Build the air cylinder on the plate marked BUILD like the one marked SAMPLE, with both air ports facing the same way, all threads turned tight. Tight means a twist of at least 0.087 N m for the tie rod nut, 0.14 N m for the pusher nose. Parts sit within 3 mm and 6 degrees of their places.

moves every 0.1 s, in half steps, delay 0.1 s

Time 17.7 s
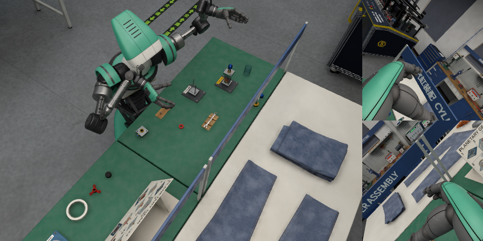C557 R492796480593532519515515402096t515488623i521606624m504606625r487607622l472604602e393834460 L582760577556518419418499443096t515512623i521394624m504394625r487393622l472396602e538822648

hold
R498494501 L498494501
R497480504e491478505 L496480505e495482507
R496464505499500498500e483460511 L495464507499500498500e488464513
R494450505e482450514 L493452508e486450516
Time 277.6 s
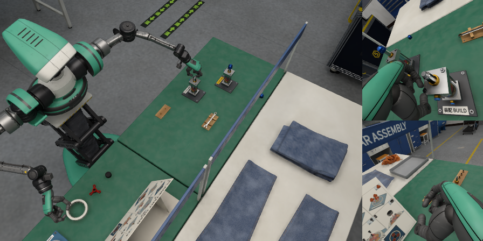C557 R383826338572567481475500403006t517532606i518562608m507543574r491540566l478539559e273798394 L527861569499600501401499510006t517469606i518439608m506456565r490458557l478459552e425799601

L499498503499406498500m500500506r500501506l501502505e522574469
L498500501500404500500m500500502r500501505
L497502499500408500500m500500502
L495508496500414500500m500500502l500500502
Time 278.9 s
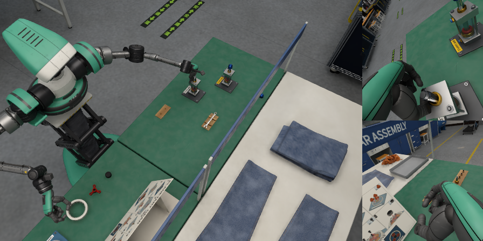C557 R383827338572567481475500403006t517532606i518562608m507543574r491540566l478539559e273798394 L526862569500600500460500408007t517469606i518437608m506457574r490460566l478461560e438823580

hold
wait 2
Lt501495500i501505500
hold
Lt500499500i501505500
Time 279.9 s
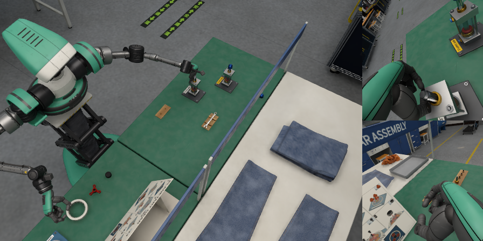C557 R383827338572567481475500403006t517532606i518562608m507543574r491540566l478539559e273798394 L526863569500600500460500408003t517468607i518444608m506456574r490460566l478461560e438823580

Lt501491496i501505496m500500498r500500498l501500498
Lt501487494i502509493m500500497r500500497
Lt501491496i502507495m500500497l501500497
L503500501500510500500i502508495m500500497r500500497l501500497
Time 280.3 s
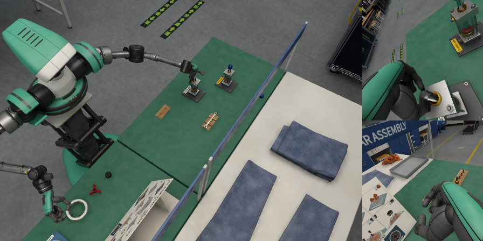C557 R383827338572567481475500403006t517532606i518562608m507543574r491540566l478539559e273798394 L526863569500600500460500408000t517466605i519445607m507456572r490460564l479461558e438823580

L503500501500532500500t501493497i501507496m500500497r500500497
L504500500500552500500m500500497r500500497l500500498
L505500502500564500500t502491496i501509495m500500497r500500497l500500498e470466560
L504500500500572500500t502493496i502508495m500500497l500500498
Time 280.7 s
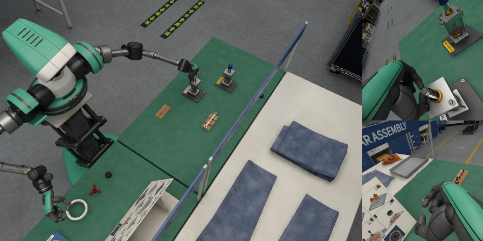C557 R383827338572567482475500403006t517532606i518562608m507543574r491540566l478539559e273798394 L527863569500600500436500423000t517465605i519446607m507456568r490460560l479461555e433819589

L504502500498578501500t502491496i502509495m500500497r500499497l500499498
L504502498498582501500t502490495i501510494m500500497l500499498
L503502496498586501500t502492496i500509494
L502502495498584501500t503493497i499508495m500499498r499499499l500499499
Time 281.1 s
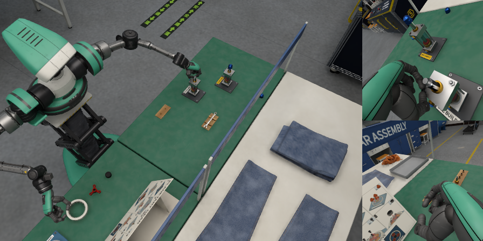C557 R383826339572567481475500403006t517532606i518562608m507543574r491540566l478539559e273798394 L527863569500600500404500472000t516464605i523446607m507456565r491459557l479460552e426805600

L500500496498580501500t503493497i498509495r499499499l500499499
L501500497499578498500t504491496i500510494
L502500499499574498500r500499499l500499499
L502500499500568500500r500498499
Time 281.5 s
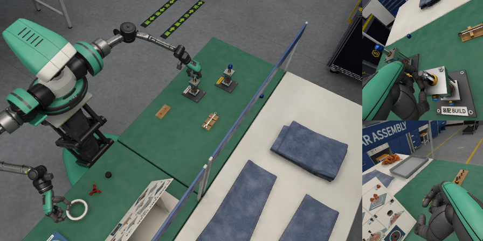C557 R383827338572567481475500403006t517532606i518562608m507543574r491540566l478539559e273798394 L528863569500600501405500531000t517464605i519445607m507455563r490458557l478459551e426803601

L502500499500564500500
L501500497500550500500
L499500498500526500500
L497500499500508500500
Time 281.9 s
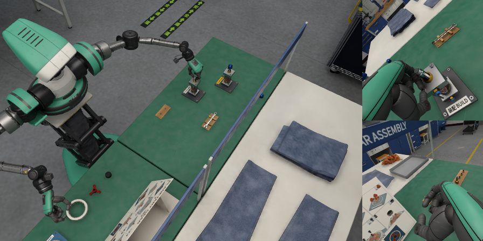C557 R383827338572567481475500403006t517532606i518562608m507543574r491540566l478539559e273798394 L528863568500600500425500566000t518465605i519446607m507455563r490457556l478458551e429813596

L498500501
hold
L498500501500500500500
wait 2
L498498501t501494497i501506496
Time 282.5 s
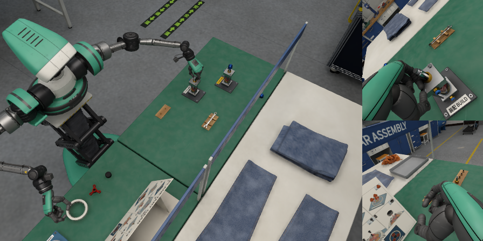C557 R383827338572567481475500403006t517532606i518562608m507543574r491540566l478539559e273798394 L528863568500600500426500567000t518464605i519445607m507455563r490457556l478458551e429813595

L498496501500496500500t500499500i500501500
L499490503500472500500t500501500i500499500e485466523
L499488503500446500500t500502500i500499500e481434534
L496492502500430500500t500503500i500498500e483422529
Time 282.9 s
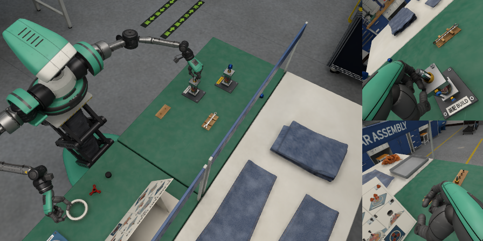C557 R384827338572567481475500403006t517532606i518562608m507543574r491540566l478539559e273798394 L528862569500600500417499556000t518465605i519444608m507455563r490457556l478458551e428810598

L496494500500424500500t500503500i500498499
L496496500500420500500t500503500i499496499
L498500501500416500500t500501500i499495499m500501503r500501502l500501501
L499498503499410498500t500500501i500496501m500500506r500504504l501503503e511554486
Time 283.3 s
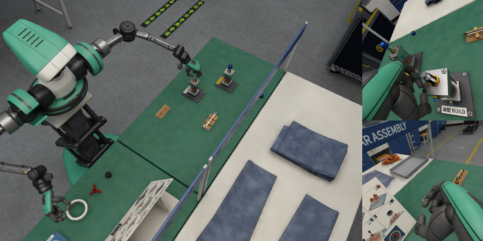C557 R383826338572567481475500403006t517532606i518562608m507543574r491540566l478539559e273798394 L527861569499600501400499502006t518469605i518441607m507455563r490457556l478458551e425799602

L499498503499404498500i500498501m500500506r500501505l500501504
L497502504500402500500m500500506r500501503l500501503
L497504499502408499500m500501505r500499505l501501506
L495506496503416501500m500501504
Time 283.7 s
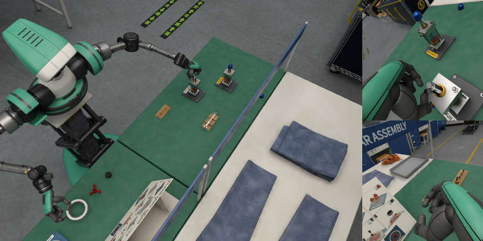C557 R383826339572567481475500403006t517532606i518562608m507543574r491540566l478539559e273798394 L527861570500600499422500437007t518468606i518438608m507456571r490459561l478460555e430814595

L495510496501424502500
L495508496501444502500r500500502
L497504495501474502500m500500501r500501501
Lr500501501
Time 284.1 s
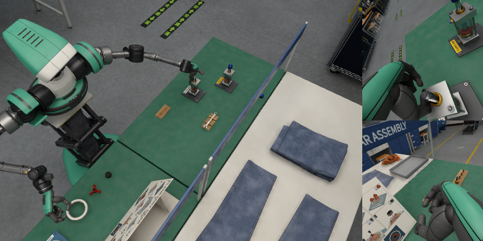C557 R383827338572567481475500403006t517532606i518562608m507543574r491540566l478539559e273798394 L526862569500600500460500408006t518468606i518438608m507457573r490459565l479461559e437823581

L498502501r500501501
hold
Lt499495500i500505500
hold
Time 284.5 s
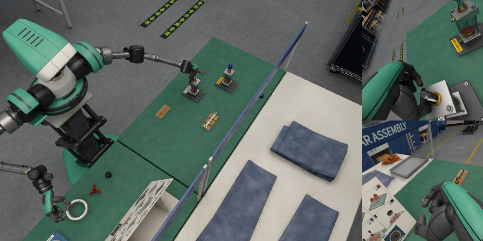C557 R383826338572567481475500403006t517532606i518562608m507543574r491540566l478539559e273798394 L526863568500600500460500408005t518467606i518438608m507457574r490460566l479461559e438824579

Lt500496500i501505500
Lt501502500i501505500
Lt500503500i500505500
Lt500499498i500502498
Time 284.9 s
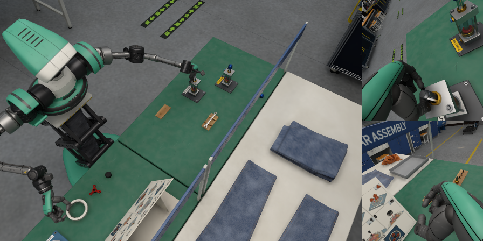C557 R383827338572567481475500403006t517532606i518562608m507543574r491540566l478539559e273798394 L526862568500600500460500408001t518466607i519443608m507457574r490460566l479461559e438824579

Lt501492496i501505496m500500497r500500498l500499498
Lt501487494i502508494r500500497l501500497
L501500502500512500500t501488494i502509494m500500497l501500497
L504500503500534500500t501487494i502511494m500500497r500500497l501500497
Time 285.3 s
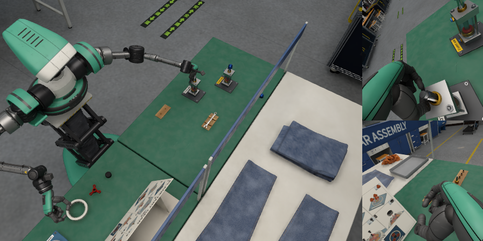C557 R383827338572567481475500403006t517532606i518562608m507543574r491540566l478539559e273798394 L526863568500600500459500409000t517465606i519444607m507457572r490460564l479461557e438824579

L504502503500554500500m500500497r500500497
L504502503498566501500t503488494m500500497l500500498e467464564
L504504503498574501500m500500497r500500497l500500498
L503502501498580501500
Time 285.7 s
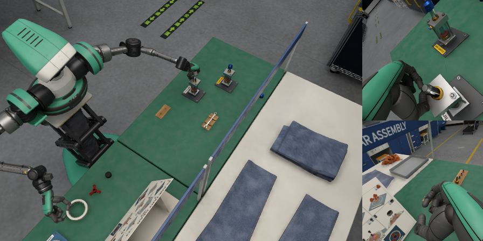C557 R383826338572567481475500403006t517532606i518562608m507543574r491540566l478539559e273798394 L527863569500600500421500438000t517465606i519445607m507457568r490460560l479461554e431817593

L504502498500584500500m500500497r500499497l500499498
L503504496498586501500
L500504496498584501500
L500502496498582501500t502488494i502511494m500499498r499499499l500499499
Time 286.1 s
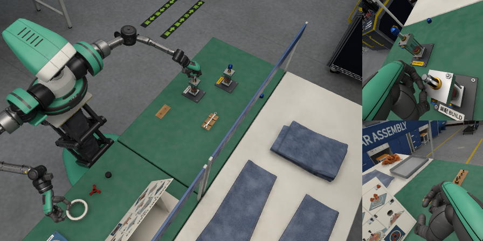C557 R383826339572567482475500403006t517532606i518562608m507543574r491540566l478539559e274798394 L528863569499600500401499489000t517464605i519445607m507457565r491459558l479460552e426806600

L503502496499578498500
L503500496499574498500
L501502497500568500500m500499499r500499499l500499499
L501502497498562501500
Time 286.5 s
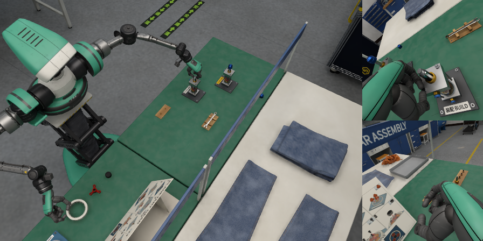C557 R383827338572567481475500403006t517532606i518562608m507543574r491540566l478539559e273798394 L528863569500600501410499544000t517464606i519445607m507456563r490459557l478459552e426804601

L501502497498548501500
L498502496500526500500
hold
hold
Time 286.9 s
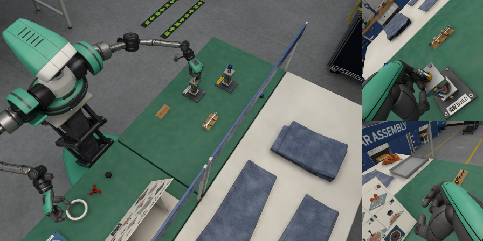C557 R383826338572567481475500403006t517532606i518562608m507543574r491540566l478539559e273798394 L528863568500600500427500568000t517464606i519445607m507455563r490458556l478458551e429814595

L497500499t502491496i502509495r500499499
L498496501500494500500t501497498i501504498r500499500
L498492501500470500500t500501500i499500500r500501500
L497490504500446500500t500501500i499499500r500501500e476438537
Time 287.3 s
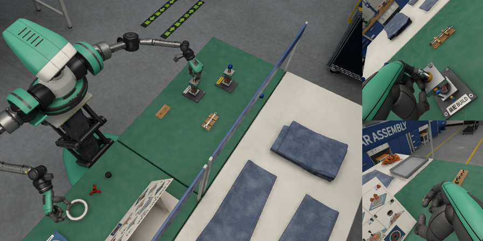C557 R384827338572567481475500403006t517532606i518562608m507543574r491540566l478539559e273798394 L528863569500600500424500565000t517464606i519445608m507455563r490457556l478458551e429814595

L496488502500430500500t500502500i499498500e482418531
L496494500500424500500t500503500i500498499e488430520
L496500497500422500500t500504500i499495499m500500501r500500501l500500501
L498498501500418500500t500502500i499494500m500501502r500500502
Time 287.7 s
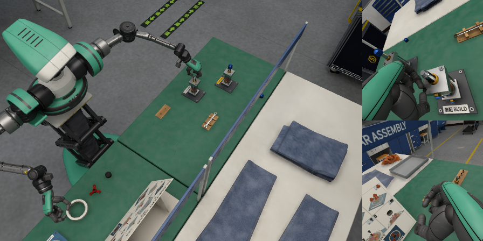C557 R383826338572567481475500403006t517532606i518562608m507543574r491540566l478539559e273798394 L528861569499600500401499510004t517467606i518442607m507455563r490458556l478458551e425799602

L499500503500414500500t501501500i500496500m500501506r500499504l500501504
L499498503499406498500m500500506r500501504l501503504
L498500501501404497500m500500506l501502505
L496502497502406499500t500500501m499500505r500503504l500500503
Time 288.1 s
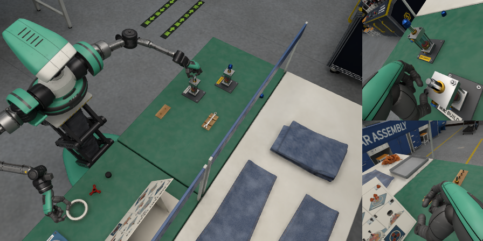C557 R383826339572567481475500403006t517532606i518562608m507543574r491540566l478539559e273798394 L527861570500600499416500446007t517468606i518438607m507456569r490459561l479461555e429815595

L495506496501414502500m499501505l500500503
L495508494501424502500r500501503
L495508496501444502500m500500502l501501502
L496506497501472502500r500499501
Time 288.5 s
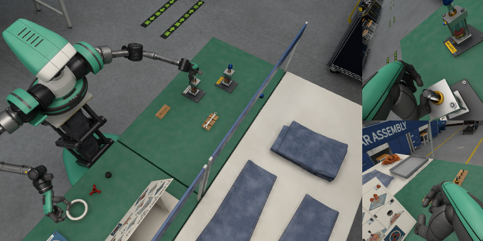C557 R383827338572567481475500403006t517532606i518562608m507543574r491540566l478539559e273798394 L526862569500600500454500411006t517468607i518437607m506457574r490461564l478461558e435823583

Lr500499501
Lr500499501
L499500498
Lt500495500i500504501r500500501
hold
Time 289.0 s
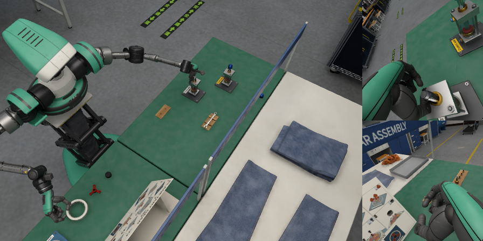C557 R383826338572567481475500403006t517532606i518562608m507543574r491540566l478539559e273798394 L526863569500600500460500408007t517468607i518437607m506456574r490460565l479461559e437824579

Li500505500
Lt500502500i500506500
Lt501503499
Li501505500
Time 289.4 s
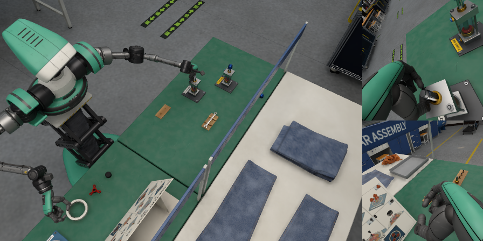C557 R383827338572567481475500403006t517532606i518562608m507543574r491540566l478539559e273798394 L526862568500600500460500408001t517466607i518443608m506456574r490460566l479461559e437824579

Lt501497498i501503498m500500499r500500499
Lt500492497i501505496m500500497r500500497l500499498
Lt500494498i500504497l501500497
Lt501494498i501505497m500500497r500500497l501500497
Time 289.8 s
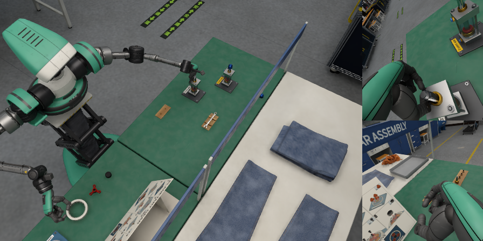C557 R383826338572567481475500403006t517532606i518562608m507543574r491540566l478539559e274798394 L526863569500600500460500408000t518466606i519446608m506456573r490460565l479461559e437824579

L502500499500510500500m500500497r500500497l501500498e496492513
L504500500500532500500m500500497l500500498
L504500500500552500500t501493497i501507497m500500497r500500497l500500498
L504502500500564500500t501492496i501508496m500500497l500500498
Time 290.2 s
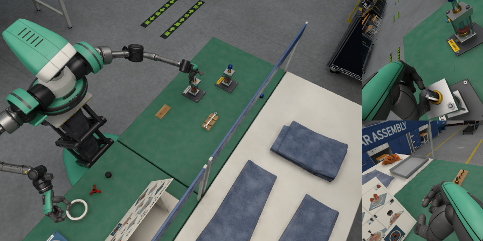C557 R383827338572567482475500403006t517532606i518562608m507543574r491540566l478539559e274798394 L526863569500600500451500413000t517465606i519446608m506456569r491460561l479461555e436823583

L506502499498572501500t501493497i501507497m500500497r500500497l500499498
L505500497498578501500t501494497i501505497m500500497l500499498
L504502495498582501500t502494498m500500497r499499498l500499498
L503502496498586501500
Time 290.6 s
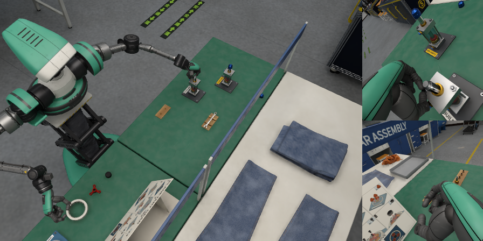C557 R383826339572567481475500403006t517532606i518562608m507543574r491540566l478539559e273798394 L527863569499600500414500450000t517465606i519446608m506456566r491460558l479460553e429815595

L502502495498586501500m500499498l500499499
L503500492500582500500t502494497i502507496r500498499
L503500492499576498500t502493496i502509495l500499499
L502500495499572498500t503491495i502511494e504526494
